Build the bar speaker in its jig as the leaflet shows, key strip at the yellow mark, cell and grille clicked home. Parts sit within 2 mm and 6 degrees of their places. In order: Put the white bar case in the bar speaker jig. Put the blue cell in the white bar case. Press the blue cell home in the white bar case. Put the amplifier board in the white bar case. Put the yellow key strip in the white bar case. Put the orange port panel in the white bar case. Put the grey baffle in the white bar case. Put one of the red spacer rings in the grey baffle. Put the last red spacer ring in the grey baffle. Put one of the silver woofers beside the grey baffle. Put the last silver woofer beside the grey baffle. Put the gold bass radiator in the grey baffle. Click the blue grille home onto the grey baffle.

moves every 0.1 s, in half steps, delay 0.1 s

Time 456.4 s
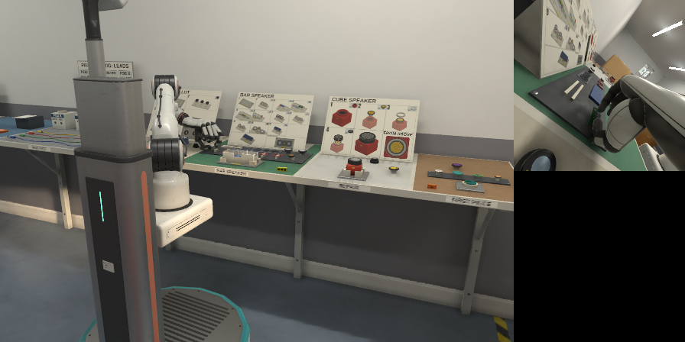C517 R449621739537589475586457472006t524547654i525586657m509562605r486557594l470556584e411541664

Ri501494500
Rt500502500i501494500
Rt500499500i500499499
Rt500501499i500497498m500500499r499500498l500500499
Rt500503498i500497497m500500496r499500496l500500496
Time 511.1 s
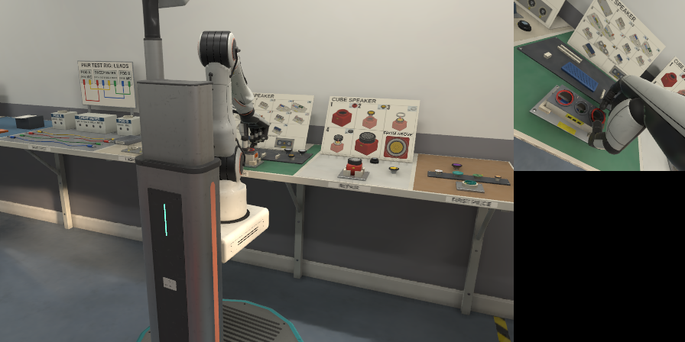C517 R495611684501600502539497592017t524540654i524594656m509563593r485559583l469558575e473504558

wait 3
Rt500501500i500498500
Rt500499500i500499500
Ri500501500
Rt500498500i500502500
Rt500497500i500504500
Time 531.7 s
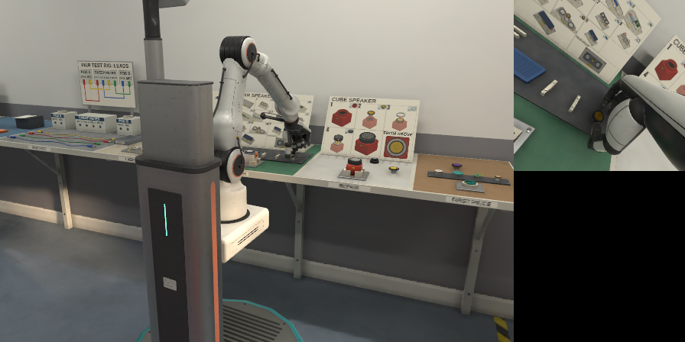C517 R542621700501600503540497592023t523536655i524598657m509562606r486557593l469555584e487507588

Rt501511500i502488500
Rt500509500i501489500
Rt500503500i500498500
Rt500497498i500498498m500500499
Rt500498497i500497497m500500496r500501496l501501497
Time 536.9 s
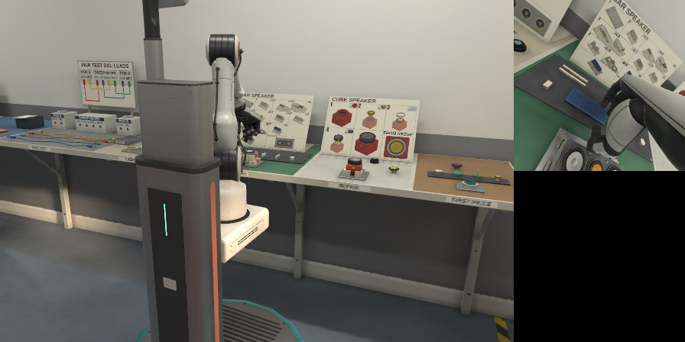C517 R486611717501600501542499591028t524532654i523601656m509562605r486557594l470556584e475505586

R504516537
R502508514
hold
R501496499503502500500
hold
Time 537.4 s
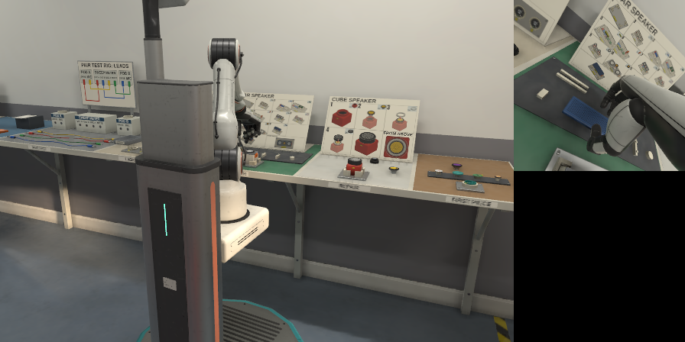C517 R487614724501600502542498591028t524532654i523601656m509562605r486557594l470556584e475508596

R500498497
R500500497t499499502i499502502
R500510500t499498504i499503505
R500524506
R497538508t499499503
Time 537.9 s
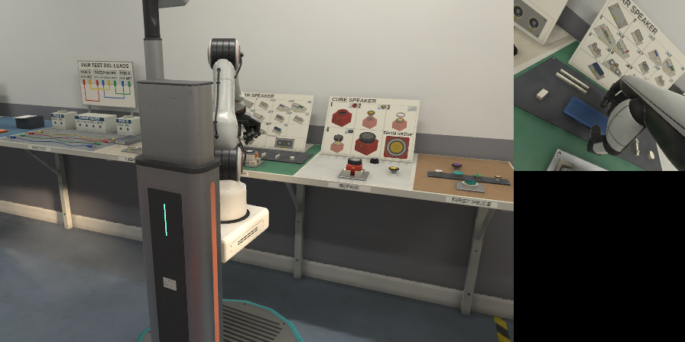C517 R487615724501600502543497590031t523531656i523603659m509562605r486557594l470556584e475508597

R497542508t499499502
R498534504
R500518500
hold
hold
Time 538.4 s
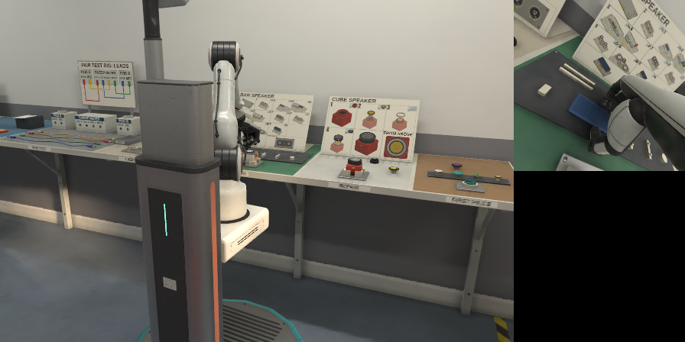C517 R486624727501600502543497590033t522529659i522604661m509562605r486557594l470556584e475510602

hold
Rt501503499i500497500m500500499r500500499
Rt501505498i501495499m500500495r500500496l501500496
Rt501506498i501494499
R503496497m500500495r500500496l501501496
R500482492m500500496r499500496l501501496
R500464482m500500496r499500496
R499444463m500500496r500501496l500501497
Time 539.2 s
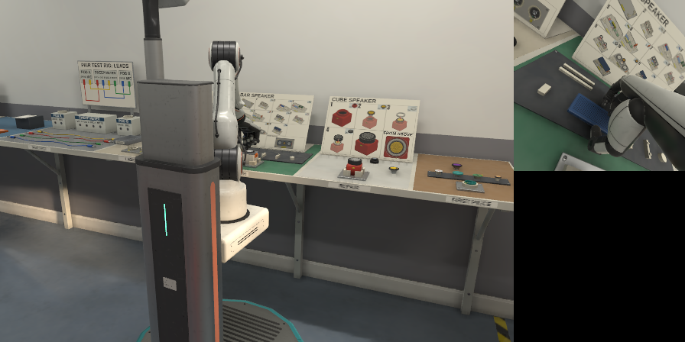C517 R486623726501600502543497590031t522531658i522603661m509562599r486557588l470557579e475510601

R500430443500498500500m500500496r500501496l500501497
R497434422m500500496r500501496l500501497
R497452404499498501500m500500496r500501496l500501497
R496474396
R496488394497498500500m500501497r499502498l500501498
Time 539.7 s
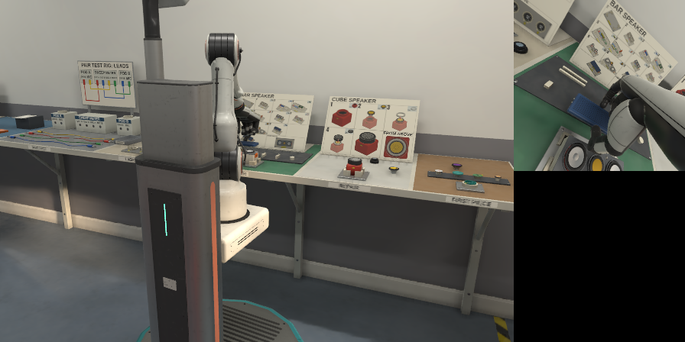C517 R485609712501600504542496591031t522531658i522603662m509562593r486558583l470558575e474504580

R496498409
R498500435496498501500
R499500463i501494498m500501499r500502499
R499500484
hold
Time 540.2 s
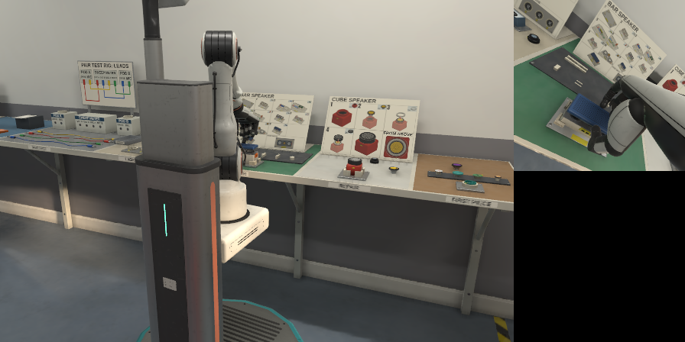C517 R484606689501600504540496591031t522531658i522603661m509563589r486560580l469559572e474504559

hold
hold
R501504499501500499500
R500508500503500500500
R500514500503500500500
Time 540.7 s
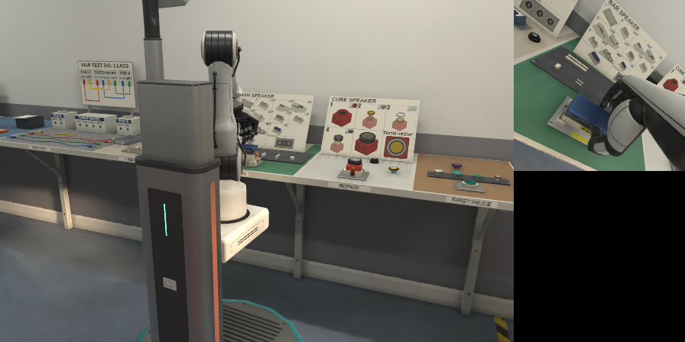C517 R484607689502600503540497591032t522531658i523603661m509564589r486561580l469559572e474504560

R500518500503500500500
R500516497
R500510497
hold
hold
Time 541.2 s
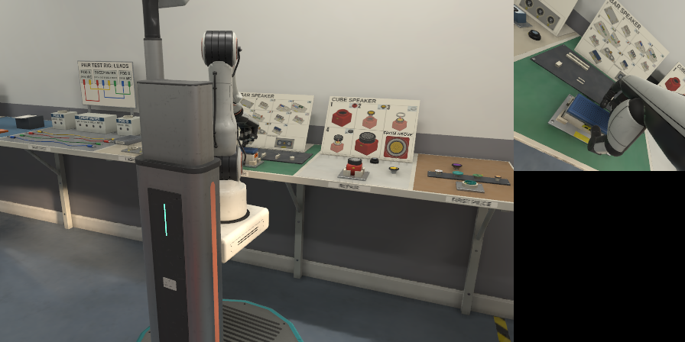C517 R484611689501600504540495591032t522531658i523603661m509564589r486561580l469559572e474504561

hold
R501502499t501511497i502488496m500499503r500499501l501499501
R501506499t501520495i503480493r500499502l501499502
R500510497t502526492i504474490m500500502r500500501l501500501
R500516497i504475491m500501499r499501499l500501500
R500524497500500500500t503525492i504475490l500501499
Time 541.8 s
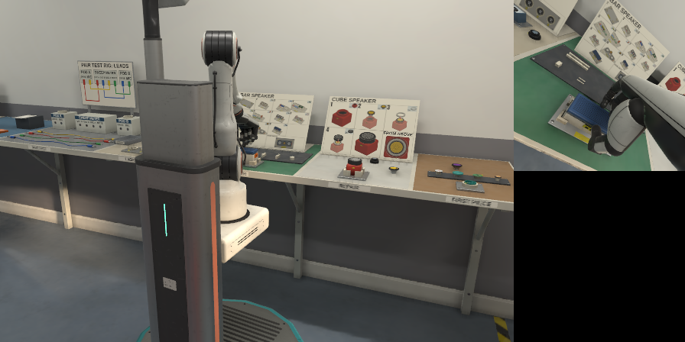C517 R484612689501600505540495591029t522532658i523602660m509563591r486560581l469558574e474504561

R500530497m500500498
R500532497i504476491r500500499
R500534497
hold
hold
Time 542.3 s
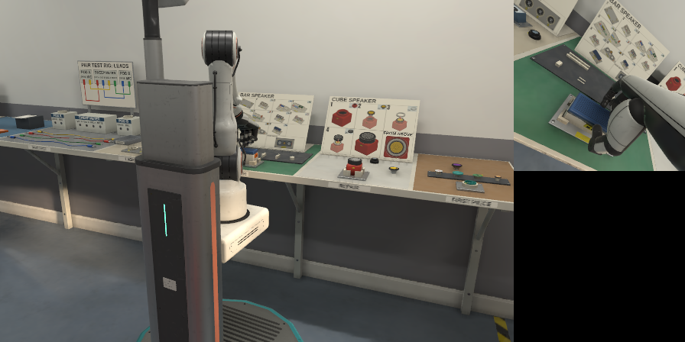C517 R484613689501600506541494591029t521532655i523602659m509564589r485561580l469559573e474504562

R502530496
hold
Rt504522497i504477493l500500499
R502522496t503517499i503481496r500501499
R502514496t503513500i502485497
R503504497t503511501i502487498
R501494499t502510500i501488497
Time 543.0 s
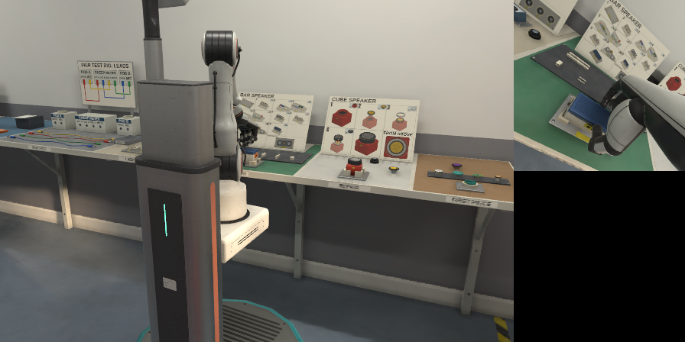C517 R484613689501600506541494591030t521532655i523603660m509564589r486562579l468559572e474504562

R500488497t502509500i502490498
R501484499i501490498
R501486499t501508498i501491498
Ri501492498
hold
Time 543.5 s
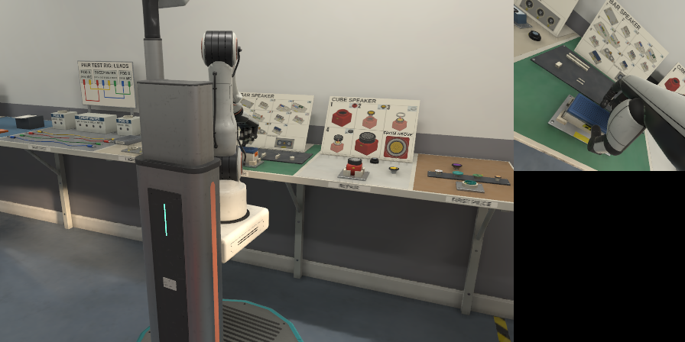C517 R484610689501600505540495591031t522531658i522603661m509564589r486562579l468559572e474504560

hold
hold
R501500499t500508498i501493498
R501502499
R501504499
R500504500
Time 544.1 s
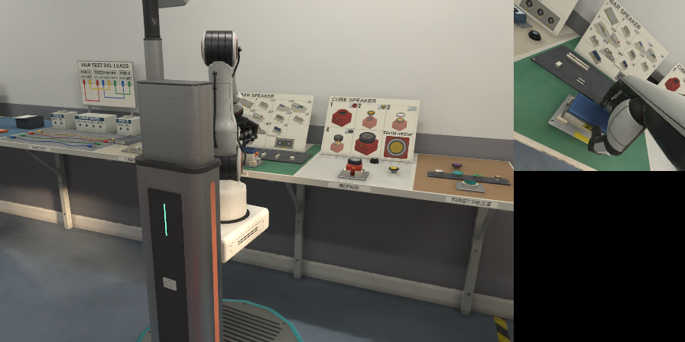C517 R484611689501600505540495591031t522531658i523603661m509564589r486562579l468559572e474504560

hold
hold
R500498497
hold
hold
Rt501505499i501495499
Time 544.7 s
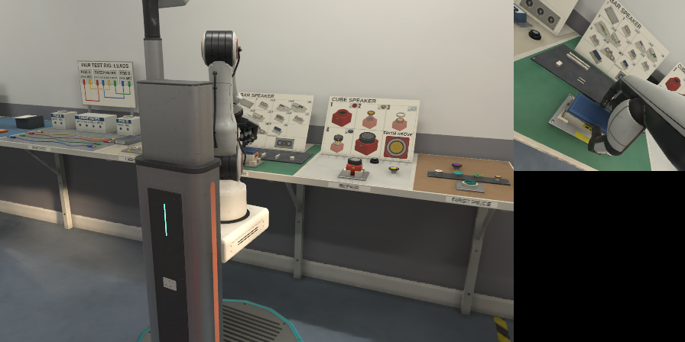C517 R484612689501600505540495591031t522531658i523603661m509564589r486562579l468559572e474504561

Rt500501500i500498500
Rt500499501i500500501
Rt498499503i499501503
Rt500498504i499502504
R501500499t500497506i499502505
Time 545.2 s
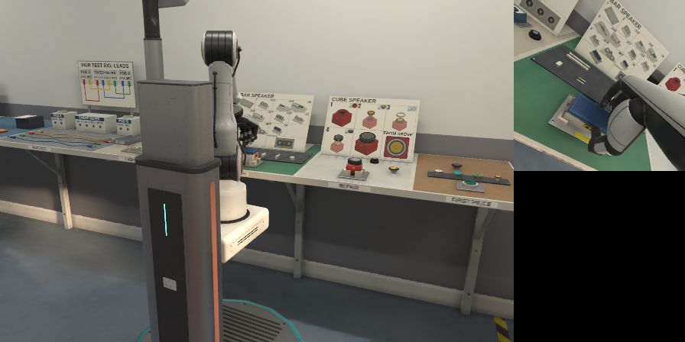C517 R484611689501600505540495591034t521530660i522605663m509564589r486562579l468559572e474504561

Rt498499503i500501504
Rt498499503i500500501m500499503r500499502l500499502
R501496499t500499501m500499508r500497505l500499504
R501488499t502498501m500499508r500497510l501497508
R503476497m500500509r500499507l501498505
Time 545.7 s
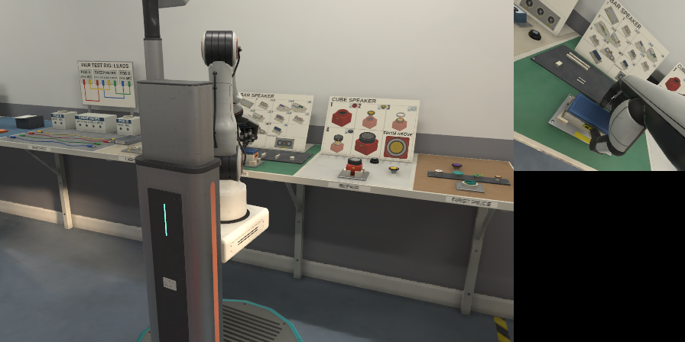C517 R484611689501600505540495591036t520527665i522607667m509562595r486559583l468558575e474504561

R510456493m500500508r500499504l502497505
R519438488m500499507r500500503l502498504
R525426483l501500505
R526428482r500500503l501500502
R522446486r500499502l500501502
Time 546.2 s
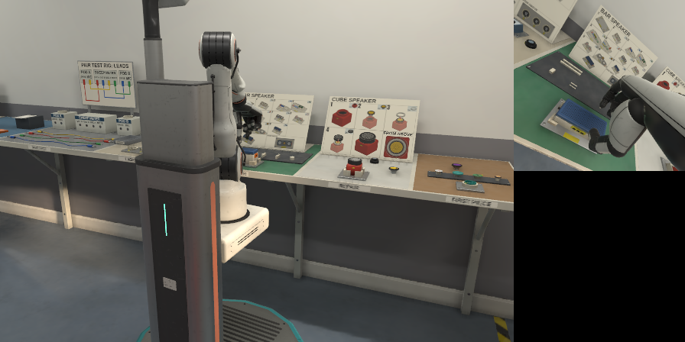C517 R488597686501600505540495591037t522526665i522607667m509561605r486558591l470555583e474505553

R515466492499500499500r500499502
R507484496r500499502
R503494497
hold
hold
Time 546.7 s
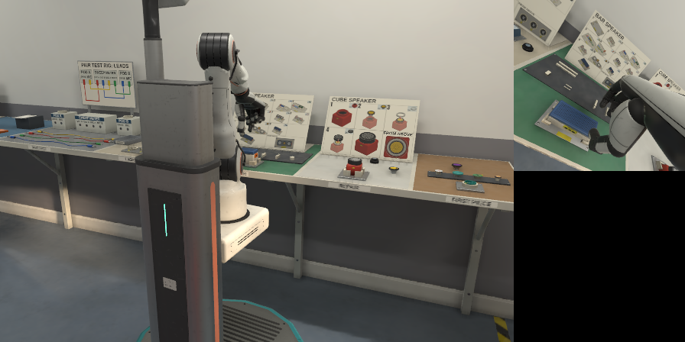C517 R491590685502600505540495591037t522526665i522607667m509561605r486557594l470556585e473506549

hold
hold
hold
hold
hold
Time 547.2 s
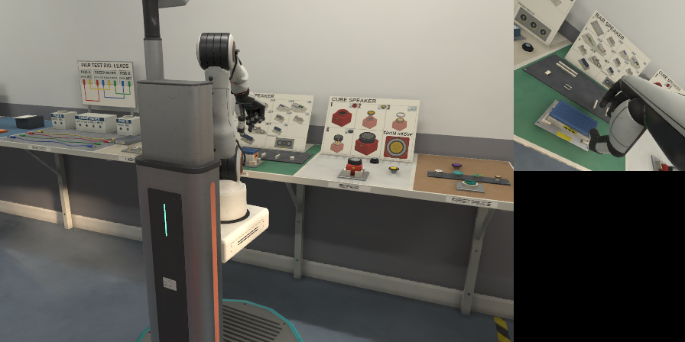C517 R491590685502600505540495591037t522526665i522607667m509561605r486557594l470556585e473506549

hold
hold
hold
hold
hold
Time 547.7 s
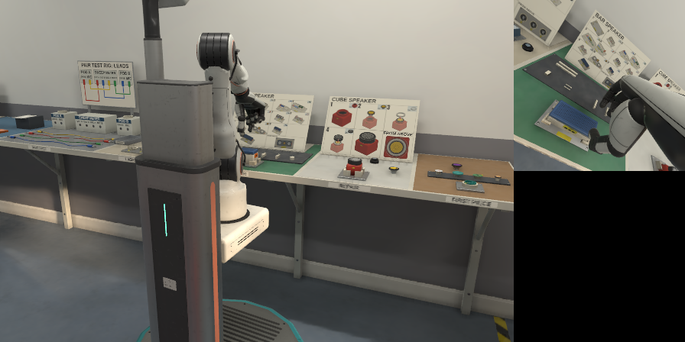C517 R491590685502600505540495591037t522526665i522607667m509561605r486557594l470556585e473506549

done
